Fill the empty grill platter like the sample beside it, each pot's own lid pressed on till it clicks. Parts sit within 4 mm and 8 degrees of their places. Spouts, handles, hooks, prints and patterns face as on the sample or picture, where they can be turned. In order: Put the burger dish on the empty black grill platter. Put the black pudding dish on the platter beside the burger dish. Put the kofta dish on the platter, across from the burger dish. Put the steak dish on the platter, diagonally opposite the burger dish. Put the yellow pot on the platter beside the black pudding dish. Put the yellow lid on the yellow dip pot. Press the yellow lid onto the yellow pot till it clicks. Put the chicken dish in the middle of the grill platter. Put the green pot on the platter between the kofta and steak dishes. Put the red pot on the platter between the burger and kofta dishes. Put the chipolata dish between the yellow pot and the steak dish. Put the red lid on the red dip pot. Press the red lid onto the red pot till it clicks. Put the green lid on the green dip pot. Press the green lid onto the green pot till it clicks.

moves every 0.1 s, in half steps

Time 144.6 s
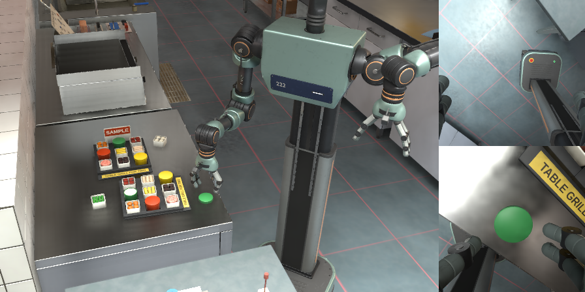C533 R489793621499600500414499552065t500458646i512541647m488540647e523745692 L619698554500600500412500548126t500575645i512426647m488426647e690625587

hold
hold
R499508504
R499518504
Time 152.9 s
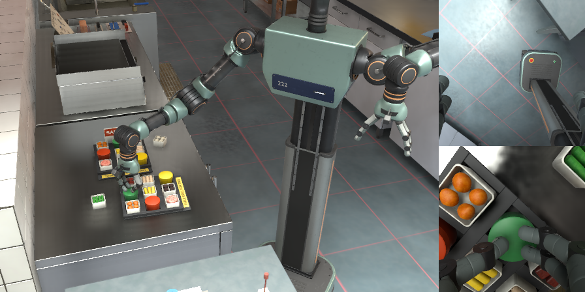C533 R416794617497600500414497551009t500489641i512514643m488516643e472727673 L621699555500600500412500548126t500575645i512426647m488426647e690625587

hold
hold
R505522504
R505504504t500501501i500498501m500497501
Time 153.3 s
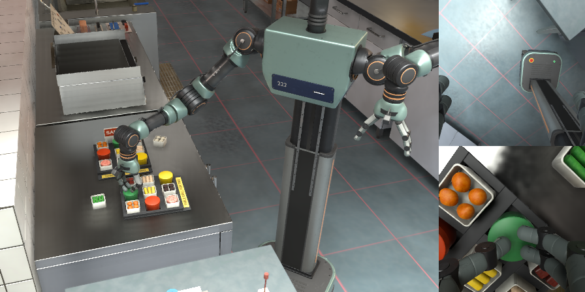C533 R416794617497600501414497551007t500491641i512513644m488516644e472727673 L620699554500600500412500548126t500575645i512426647m488426647e690625587

R503490503t500487506i500511505m500508505
R505472504496504499500t500457509i500538507m500535507
R517444507489512509500t500448506i500553503m500546504
R535426510483520516500t500453498i500544498m500545498
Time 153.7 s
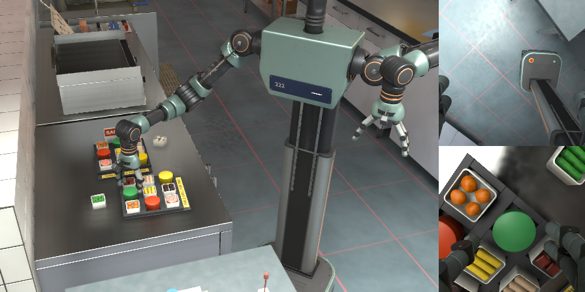C533 R418787617494600496417497556087t500448651i512553651m488551651e471726680 L619698554500600500412500548126t500575645i512426647m488426647e691625587

R551422510479524521500t500472495i500528496m500528496
R557428510478526521500t500486496i500513497
R562434509478526519500t500494498
R565436506478526519500m500502499
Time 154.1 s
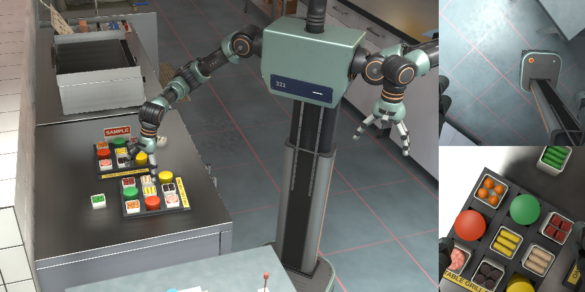C533 R429772619477596484430495571126t500428646i512572647m488571647e469718702 L619698554500600500412500548126t500575645i512426647m488426647e691625587

R569440505478526521500
R573442508478524521500
R568446509479522517500
R562450507481522515500
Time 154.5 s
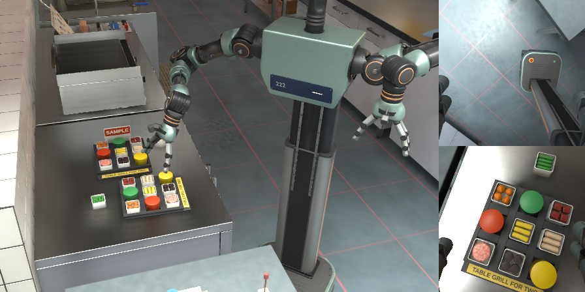C533 R443760620460588475443498582126t500427645i512572647m488572647e465704714 L619698554500600500412500548126t500575645i512426647m488426647e690625587

R544466506487516511500
R528480504492510508500
R512490503
R503496503498502501500
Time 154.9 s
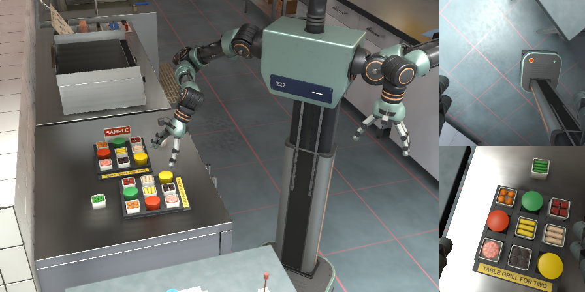C533 R448756621454585473449500586126t500427645i512572647m488572647e467705716 L619698554500600500412500548126t500575645i512426647m488426647e690625587

hold
hold
hold
hold
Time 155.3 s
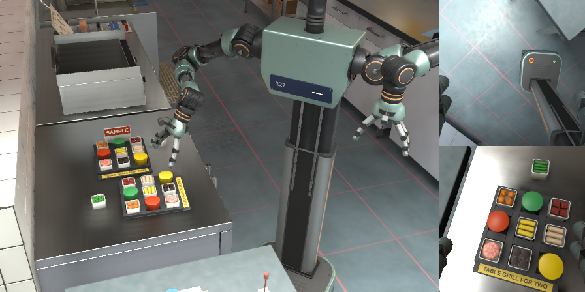C533 R448756621454585473449500586126t500427645i512572647m488572647e466704716 L619698554500600500412500548126t500575645i512426647m488426647e690625587

hold
hold
hold
hold
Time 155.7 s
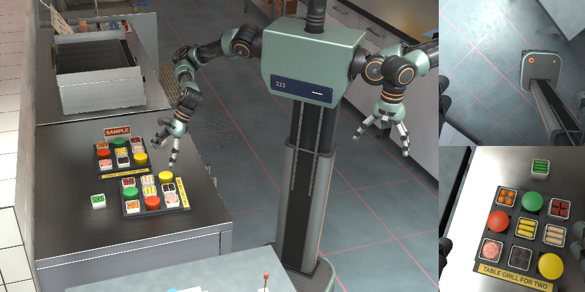C533 R448756621454585473449500586126t500427645i512572647m488572647e466704716 L619698554500600500412500548126t500575645i512426647m488426647e690625587

done
